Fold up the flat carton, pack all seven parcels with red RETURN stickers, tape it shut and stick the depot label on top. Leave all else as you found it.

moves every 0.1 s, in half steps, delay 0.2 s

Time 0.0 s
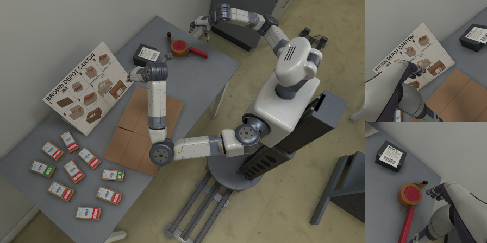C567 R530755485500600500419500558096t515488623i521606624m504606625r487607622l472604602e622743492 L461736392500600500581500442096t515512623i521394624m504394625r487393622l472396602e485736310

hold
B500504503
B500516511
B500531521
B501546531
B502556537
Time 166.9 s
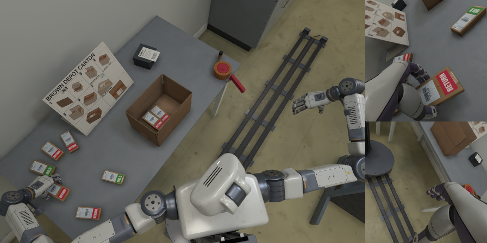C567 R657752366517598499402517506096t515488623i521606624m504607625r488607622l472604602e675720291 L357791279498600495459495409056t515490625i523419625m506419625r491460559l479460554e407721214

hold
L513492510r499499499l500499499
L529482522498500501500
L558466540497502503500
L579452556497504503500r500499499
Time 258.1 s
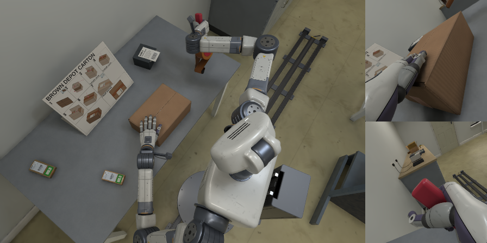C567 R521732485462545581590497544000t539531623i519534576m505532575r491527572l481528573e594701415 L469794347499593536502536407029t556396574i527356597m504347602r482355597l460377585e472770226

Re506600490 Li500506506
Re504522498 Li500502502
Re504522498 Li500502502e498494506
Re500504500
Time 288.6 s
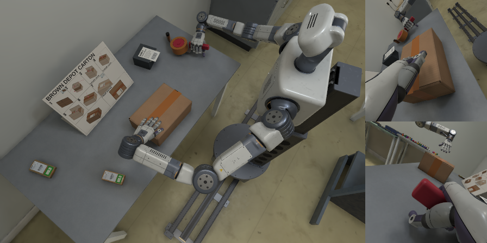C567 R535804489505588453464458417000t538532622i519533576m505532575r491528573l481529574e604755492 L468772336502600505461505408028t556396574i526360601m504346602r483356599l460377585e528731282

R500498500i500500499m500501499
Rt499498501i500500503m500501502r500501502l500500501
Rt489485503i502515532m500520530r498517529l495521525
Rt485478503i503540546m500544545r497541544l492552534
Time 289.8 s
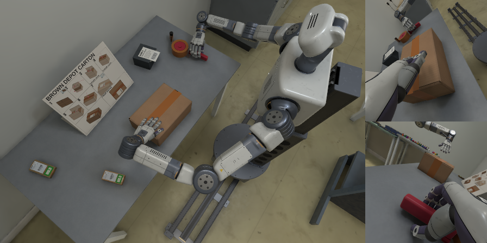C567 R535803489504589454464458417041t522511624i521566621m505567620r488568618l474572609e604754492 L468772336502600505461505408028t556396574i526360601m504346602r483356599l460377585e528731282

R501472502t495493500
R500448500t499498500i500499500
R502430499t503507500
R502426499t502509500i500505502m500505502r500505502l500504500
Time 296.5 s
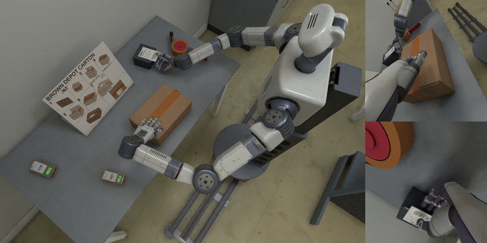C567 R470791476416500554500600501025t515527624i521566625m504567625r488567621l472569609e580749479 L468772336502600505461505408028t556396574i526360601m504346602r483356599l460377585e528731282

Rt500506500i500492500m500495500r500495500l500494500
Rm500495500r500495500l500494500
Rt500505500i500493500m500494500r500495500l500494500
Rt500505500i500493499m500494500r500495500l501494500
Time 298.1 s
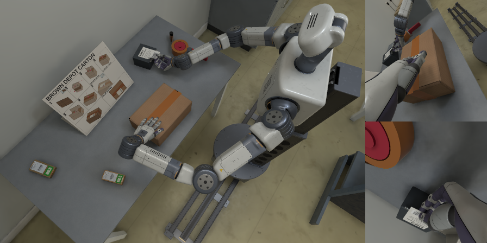C567 R470792476416500554500600501000t515540624i522551625m504552625r487547622l473549609e580749479 L468772336502600505461505408028t556396574i526360601m504346602r483356599l460377585e528731282

hold
hold
R502500499
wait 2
R507498497
R513494494
R524490491
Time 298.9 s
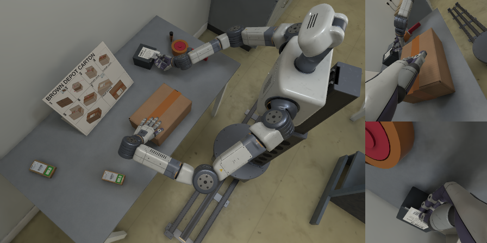C567 R470792476416500554500600501000t515540624i522551625m504552625r487547622l473549609e580749479 L468772336502600505461505408028t556396574i526360601m504346602r483356599l460377585e528731282

R536486487
R543476484
R547468482
R550458480
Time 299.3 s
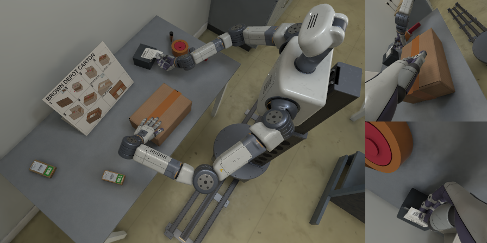C567 R475789474415500553500600500000t515540624i522551625m504552625r487547622l473549609e583750481 L468772336502600505461505408028t556396574i526360601m504346602r483356599l460377585e528731282

R553454481
R541462485
R526476490
R512490497
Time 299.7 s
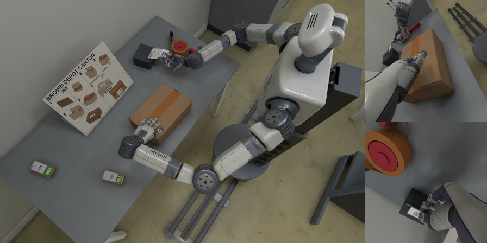C567 R485781470415500553500600500000t515540624i522551625m504552625r487547622l473549609e588749487 L468772336502600505461505408028t556396574i526360601m504346602r483356599l460377585e528731282

R504496498
hold
hold
hold
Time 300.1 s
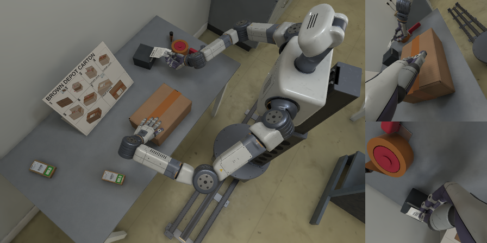C567 R488779469416500554500600501000t515540624i522551625m504552625r487547622l473549609e590749489 L468772336502600505461505408028t556396574i526360601m504346602r483356599l460377585e528731282

hold
R498500501
hold
hold
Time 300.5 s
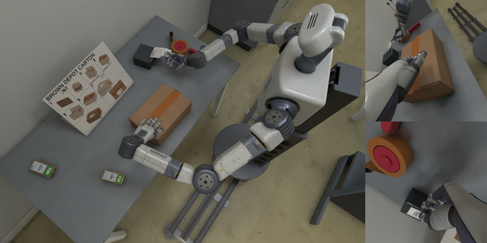C567 R488779469416500554500600501000t515540624i522551625m504552625r487547622l473549609e590749489 L468772336502600505461505408028t556396574i526360601m504346602r483356599l460377585e528731282

hold
R503490479499492498500t500510497i498492497m501496498 L502500504
R504480454501482497500 L503500507
R509468427503468496500 L507500510
R511460408503460496500 L507500510
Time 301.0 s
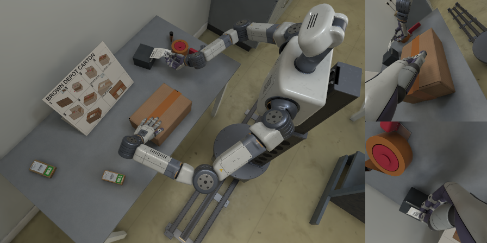C567 R488778466414501551501600500000t515540624i521551625m504552625r487547622l473549609e590748489 L468772336502600505461505408028t556396574i526360601m504346602r483356599l460377585e528731282

R515454393502452495500
R515452384499448494500
R514454378501444493500
R515454373500442491500
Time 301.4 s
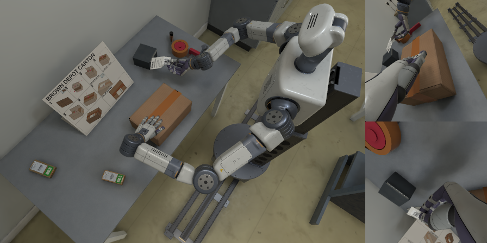C567 R490770447403503525503600502000t515540624i520551625m505552625r487547622l473549609e589746490 L469772338502600505461505408028t556396574i526360601m504346602r483356599l460377585e528731282

R515460373502444490500
R512466372503446488500
R511476370506446484500
R508484374508450480500
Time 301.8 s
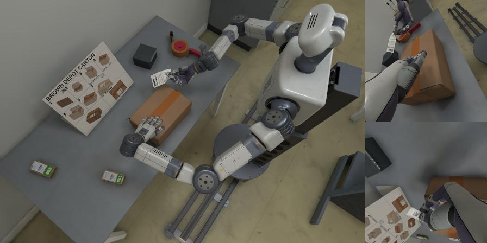C567 R493762420401509487508600505000t514540624i520550625m505552625r487547622l473549609e583740490 L469772338502600505461505408028t556396574i526360601m504346602r483356599l460377585e528731282

R507498386512454479500t502511496i500493497m500497498
R506510397514460478500
R500524427510468484500
R495536452506474490500
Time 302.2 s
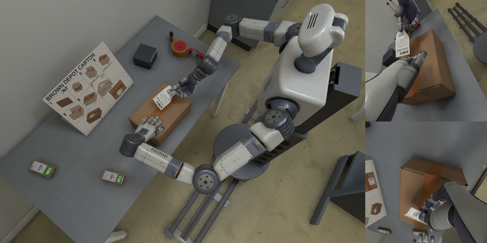C567 R495760395413523457518597516000t515540624i520550625m505552625r487547622l473549609e571734481 L469772338502600505461505408028t556396574i526360601m504346602r483356599l460377585e528731282

R491542476503480496500
R490542485501484497500e501520488 L501500502
R491534491500490500500
R492528493500492500500
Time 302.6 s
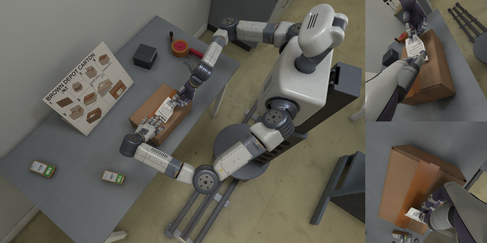C567 R494767385423530444520595524000t515540624i521551625m504552625r487547622l473549609e566732475 L469772338502600505461505408028t556396574i526360601m504346602r483356599l460377585e528731282

hold
R497506499
hold
hold
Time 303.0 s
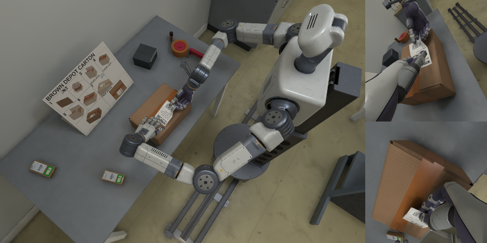C567 R493772384426530440519595525000t515540624i521551625m504552625r487547622l473549609e566735473 L469772338502600505461505408028t556396574i526360601m504346602r483356599l460377585e528731282

hold
L504506505502500499500
L510514511505500497500
L518526523511500495500
L524536531517500494500
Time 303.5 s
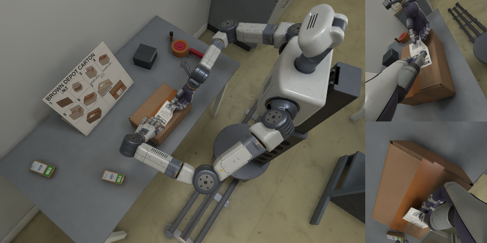C567 R493772384426531440519595525000t515540624i521551625m504552625r487547622l473549609e566735473 L469773338502600505461506408028t556396574i526360601m504346602r483356599l460377585e528732282

L526544536519500493500
L524544531517500494500
L514542520
L506540508504500498500
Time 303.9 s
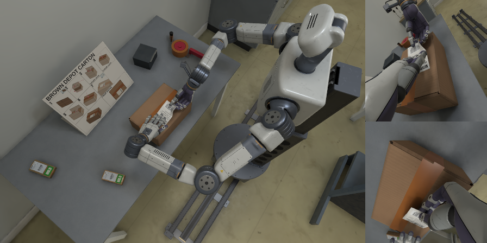C567 R493772384426531440519595525000t515540624i521551625m504552625r487547622l473549609e566735473 L473779344506599515461516409028t556396574i526360601m504346602r483356599l460377585e530736282

L501538502
L500536500
L500534500
L500532500
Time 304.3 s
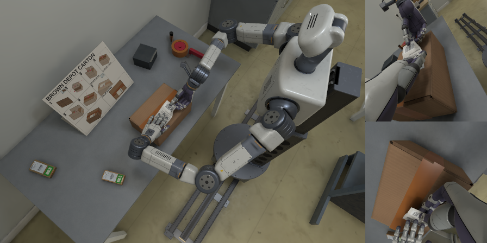C567 R493772384426531440519595525000t515540624i521551625m504552625r487547622l473549609e566735473 L475787347508598519462521410028t556396574i526360601m504346602r483356599l460377585e532741284

L502528499i501498497m500501500r500499498
Rm500498499 L502526499m500501501r500504504
L502524499i501500499m500503504r499501500
Lm500502503r500504504
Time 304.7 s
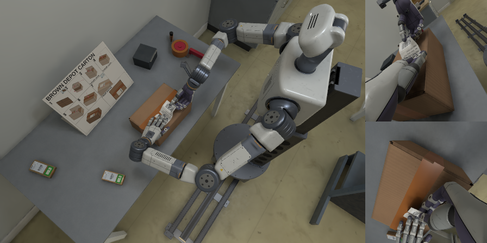C567 R493772384426530440519595525000t515540624i521551625m504552625r487547622l473549609e566735473 L475791347508597522462523411031t556396574i526356597m504344599r483354597l460377585e532743285

L502518499i500503503m500504505r499501500
Li501501500m500505506r500505504
Li501504502r499502500
R500500500t501505499i500496499m500499500 Li501501499m500505506r499505503
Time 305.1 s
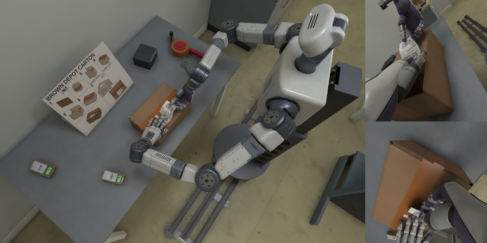C567 R493772384426530440519595525000t515540624i521551625m504552625r487547622l473549609e566735473 L475792347509597524462525411032t556396574i526355596m504344598r483354597l460377585e532743286

Rt500501500i500499500m500499500 Lm500506507r499503501
Rt500498500i500502500m500502500r500502500l500502500 Lm500507508r499502499
Rt500496500i500507501m500504500r500505500l500505500 Li501502502m500508509r499503502
Rt500490500i500513500m500513501r499516500l499511500 Lr500502501
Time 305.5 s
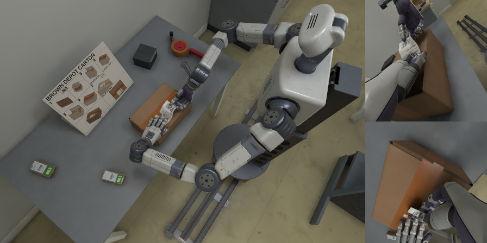C567 R493772384426530440519595525000t516539625i521551626m504552625r487547622l473549609e566735473 L475792347509597523462525411032t556396574i527355593m504343598r482354595l460377585e532743286

Ri500513499m500511500r500515500l499514500 Li501503503m500509510r500502503
Ri500513498l500510500 Li501503504m500509511
Rt500498500i500507499m500505500r501505500l500507500 Lm500510511r500502504
Ri500500501m499505500l501504500 Li501503505
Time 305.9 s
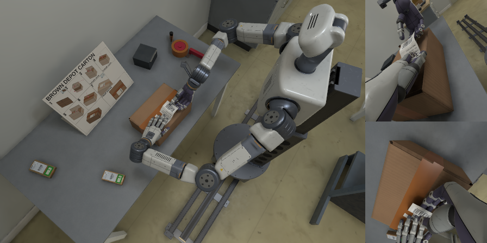C567 R493771384426530440519595524015t515531625i521562625m504561626r487560622l472559609e566735473 L475792347509597523462525411032t556396574i527355593m504343597r482354593l460377585e532743286

Ri500496501m499506501r500501500 Lm500512513r500503504
Rm499506501 Li501504505r500503504
Rm499507501 Li501504505r501503504
Li501503504m500512513r501503505
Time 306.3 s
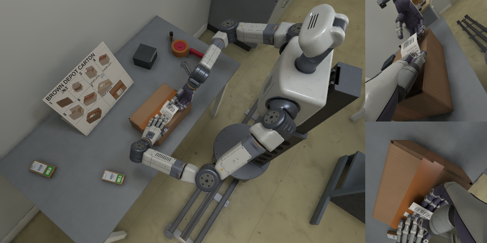C567 R493771384426530440519595525020t515529625i521566625m504562624r488565622l473566609e566735473 L475792347509597523462525411032t556396574i527355594m504344598r482354595l460377585e532743286

Lm500513513
R503508507m500507501 Li501504504m500514514
R509508514499502498500 Li501504505r500504505
R513508518 Li501504505m500514514
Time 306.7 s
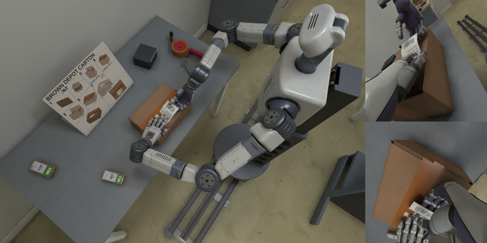C567 R493771384426530440519595525020t515529625i521564625m504563624r488565622l473566609e566735473 L475792347509597524462525411031t556396574i527355595m505344599r482354596l460377585e532743286

R515508522500504500500m500506502 Li501504505
R516508524500504500500 Lm500515515r501503504
R517508525500504500500 Lr501503503
R515508526500504500500 Lr501502502
